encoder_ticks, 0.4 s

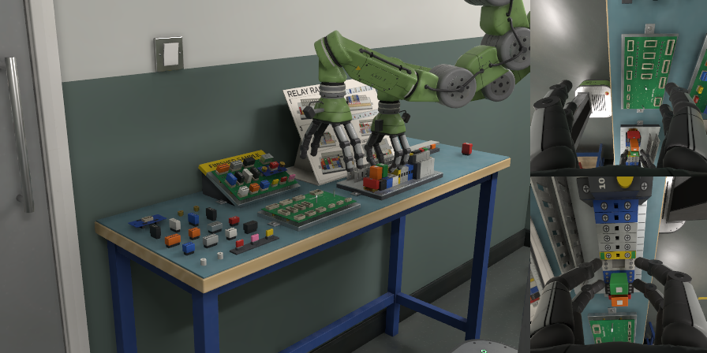R joints -58 14 25 64 133 130 13, 333 211 76, -1 -1 -100, -100 2 1, 45, tips 18 -30 147, 18 31 146, -18 29 147, -18 -30 147. L joints 58 -24 71 66 118 150 -122, 280 519 163, 0 0 -100, 100 -4 0, 126, tips 18 74 147, 18 -74 147, -18 -74 147, -18 74 147. Torso joints 831. Base. Camera -622 1595 545, 69 -66 -29, -69 -72 -1
1385,2207,2332,2775,3565,3523,2193,45,18,-30,147,18,31,146,-18,29,147,-18,-30,147,2711,1779,2859,2799,3395,3754,654,126,18,74,147,18,-74,147,-18,-74,147,-18,74,147,831,0,0,2048

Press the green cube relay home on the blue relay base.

1385,2199,2355,2779,3543,3557,2170,38,18,-25,147,18,25,146,-18,25,147,-18,-24,147,2711,1779,2859,2800,3395,3754,654,126,18,74,147,18,-74,147,-18,-74,147,-18,74,147,831,0,0,2048
